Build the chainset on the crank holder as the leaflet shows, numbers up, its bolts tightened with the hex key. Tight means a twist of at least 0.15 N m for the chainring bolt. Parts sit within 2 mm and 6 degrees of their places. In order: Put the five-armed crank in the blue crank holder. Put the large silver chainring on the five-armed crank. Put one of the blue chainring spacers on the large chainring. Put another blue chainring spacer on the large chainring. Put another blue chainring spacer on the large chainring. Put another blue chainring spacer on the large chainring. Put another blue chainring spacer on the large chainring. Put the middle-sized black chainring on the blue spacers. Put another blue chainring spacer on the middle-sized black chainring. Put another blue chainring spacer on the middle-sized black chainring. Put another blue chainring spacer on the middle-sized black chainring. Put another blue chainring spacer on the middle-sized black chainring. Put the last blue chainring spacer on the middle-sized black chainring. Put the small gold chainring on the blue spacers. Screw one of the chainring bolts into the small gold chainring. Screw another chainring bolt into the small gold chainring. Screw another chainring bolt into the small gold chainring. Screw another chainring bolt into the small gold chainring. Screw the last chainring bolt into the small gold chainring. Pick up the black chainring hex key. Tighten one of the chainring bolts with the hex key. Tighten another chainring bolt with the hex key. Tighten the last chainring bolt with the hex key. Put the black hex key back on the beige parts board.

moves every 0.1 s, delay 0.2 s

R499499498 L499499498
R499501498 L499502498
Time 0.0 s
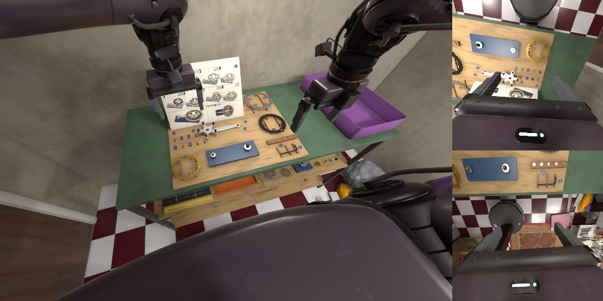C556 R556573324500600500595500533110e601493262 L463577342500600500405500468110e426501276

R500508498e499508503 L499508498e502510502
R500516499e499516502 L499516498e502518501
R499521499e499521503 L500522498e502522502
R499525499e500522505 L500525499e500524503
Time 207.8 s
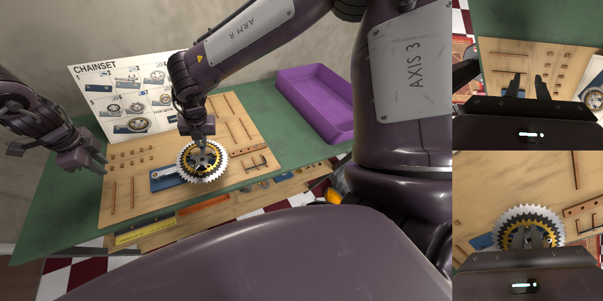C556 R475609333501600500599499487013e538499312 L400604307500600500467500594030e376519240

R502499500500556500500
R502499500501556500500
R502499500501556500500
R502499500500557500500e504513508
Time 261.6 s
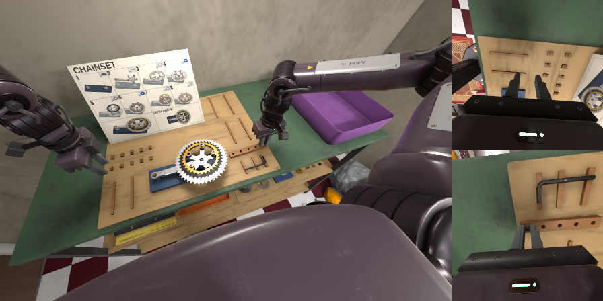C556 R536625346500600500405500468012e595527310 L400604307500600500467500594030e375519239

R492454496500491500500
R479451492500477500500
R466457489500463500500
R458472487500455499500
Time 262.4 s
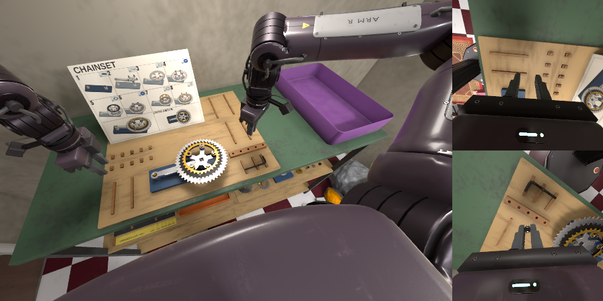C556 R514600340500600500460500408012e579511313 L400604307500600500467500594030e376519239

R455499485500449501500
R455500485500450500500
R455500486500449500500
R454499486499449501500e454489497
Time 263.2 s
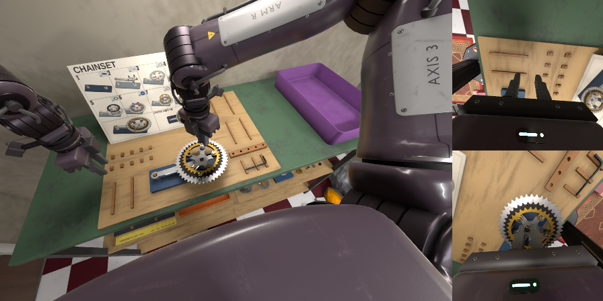C556 R476600328500600500588500453012e545502315 L400604307500600500467500594030e376519239

R489514496500485501500
R497508498
R501502499
hold
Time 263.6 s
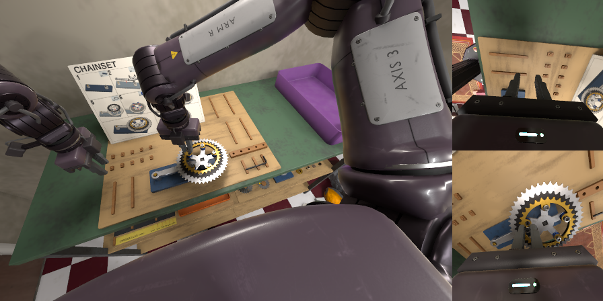C556 R464605325501600500600499497012e533503314 L400604307500600500467500594030e376519240

hold
hold
hold
R503499500
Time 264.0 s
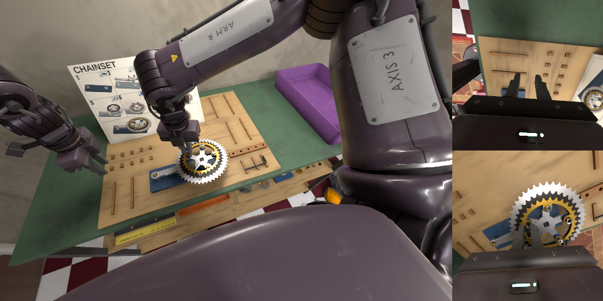C556 R463606324500600500600500498012e532504314 L400604307500600500467500595030e376519239

hold
hold
hold
R501500500500498500500
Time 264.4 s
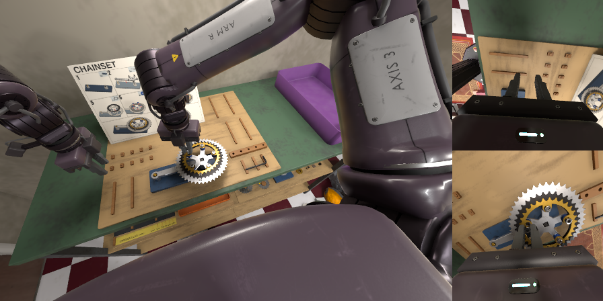C556 R464606325500600500600500498012e532503314 L400604307500600500467500594030e376519239

R502501500500494500500
R502502499500490500500
R502504499500492500500
R501504499
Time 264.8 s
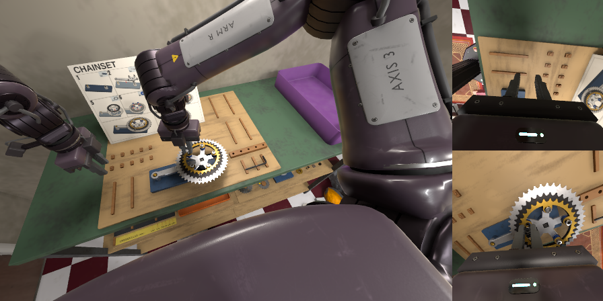C556 R464606325500600500600500502012e532503314 L400604307500600500467500595030e376519239

R501504499
R501504500
R501503499
hold
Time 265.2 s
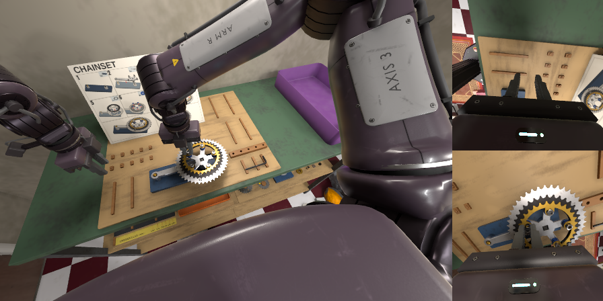C556 R464608325500600500600500509012e531504314 L400604307500600500467500594030e376519239

hold
R501500499500524501506
R501500499500549501500
R501500499500556500500
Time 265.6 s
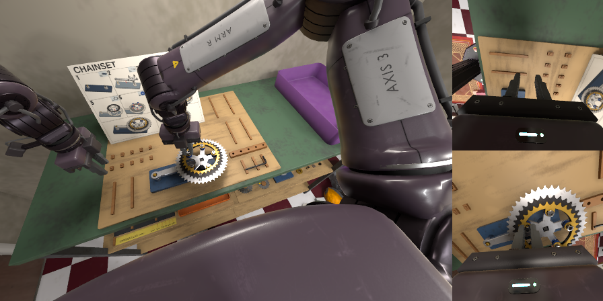C556 R464609325500600500600500494012e532505315 L400604307500600500467500595030e376519239

R501500499500556500500
R501500499500556501500
R500500499500556501500
R501500499500557500500
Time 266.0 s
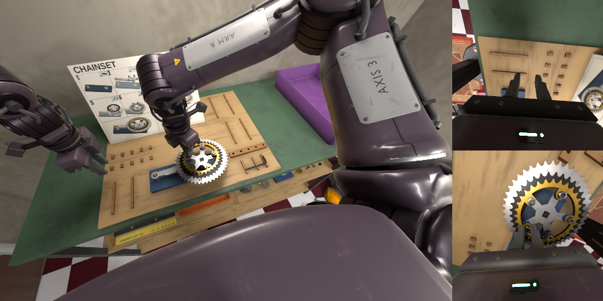C556 R464609325500600500560500420012e534512320 L400604307500600500467500594030e376519239

R501500500500556500500e500512505
R501500500500556501500e499503501
R501500500500556501500e498501500
R501500500500556500500e497500499
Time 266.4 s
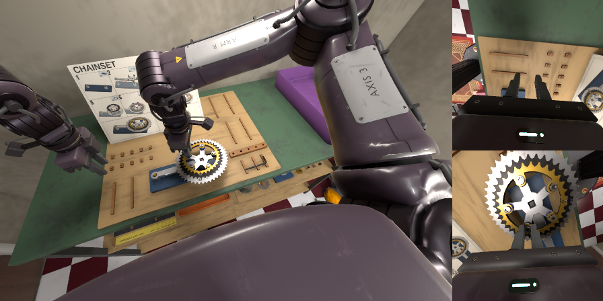C556 R464609325500600500488500401012e535516322 L400604307500600500467500595030e376519239

R501500500500557500500e497501500
R501500500501556500500e498501500
R501500500501556500500e498499499
R502500500500557500500e498501500
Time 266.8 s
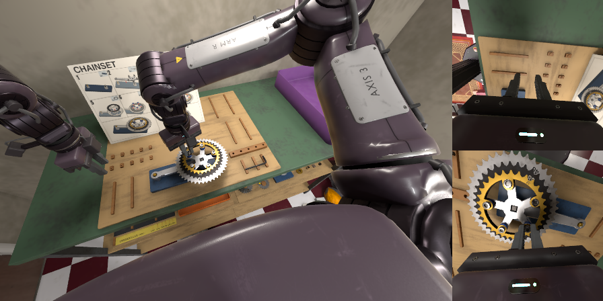C556 R464609325500600500411500455012e534516322 L400604308500600500467500595030e376519239

R502500500500556500500e498501500
R502500500500556500500e498502500
R502500500501557500500e498499499
R502500499500556500500e498502501
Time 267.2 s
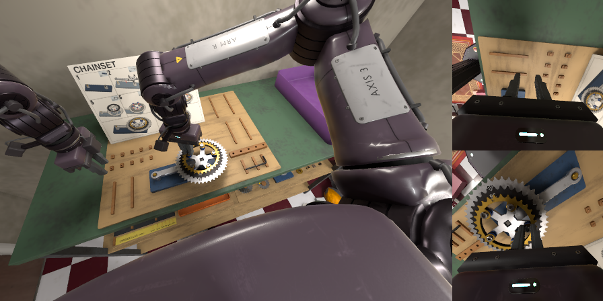C556 R464609325500600500404500529012e535516322 L400604307500600500467500594030e376519239

R502500499500556500500e498501500
R502500499500556500500e498503501
R502500499500556500500e498501500
R502500499500556500500e498501500
